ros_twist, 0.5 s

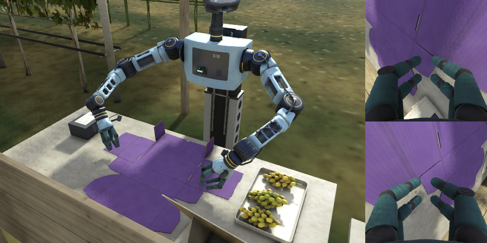R 584 -270 58, 25 57 -78, 33 71 62, 16, tips 19 -16 131, 19 16 131, -19 16 131, -19 -16 131. L 590 212 57, 24 -57 -78, -31 72 -62, 16, tips 18 16 132, 19 -16 131, -19 -16 131, -19 16 131. Base. Camera 1341 543 856, -73 -42 -53, -49 87 -1

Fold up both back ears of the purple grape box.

right_twist: {linear: {x: 0.048, y: -0.019, z: -0.012}, angular: {x: -0.01, y: 0.01, z: -0.10}}
right_gripper: {position: 0.016}
right_thumb: {thumb_x: 0.000, thumb_y: 0.000, thumb_z: 0.000}
right_index: {index_x: 0.000, index_y: 0.000, index_z: 0.000}
right_middle: {middle_x: 0.000, middle_y: 0.000, middle_z: 0.000}
right_ring: {ring_x: 0.000, ring_y: 0.000, ring_z: 0.000}
left_twist: {linear: {x: 0.048, y: 0.012, z: -0.013}, angular: {x: 0.00, y: 0.00, z: 0.10}}
left_gripper: {position: 0.016}
left_thumb: {thumb_x: 0.000, thumb_y: 0.000, thumb_z: 0.000}
left_index: {index_x: 0.000, index_y: 0.000, index_z: 0.000}
left_middle: {middle_x: 0.000, middle_y: 0.000, middle_z: 0.000}
left_ring: {ring_x: 0.000, ring_y: 0.000, ring_z: 0.000}
cmd_vel: {linear: {x: 0.000, y: 0.000}, angular: {z: 0.000}}
